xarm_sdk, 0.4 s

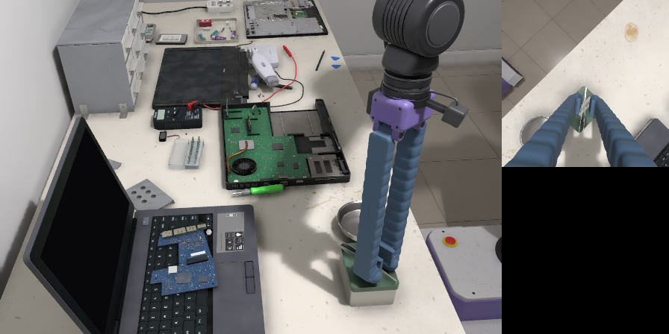R 694 483 81, 2 13 -99, 79 61 10, 20. Camera 930 1051 748, -3 -78 -62, -100 6 -2
arm.set_servo_cartesian([694.2, 483.4, 81.0, 174.4, -5.0, 128.0])
arm.set_gripper_position(90)

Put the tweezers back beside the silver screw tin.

arm.set_servo_cartesian([700.3, 460.9, 112.9, 174.4, -5.0, 126.8])
arm.set_gripper_position(63)
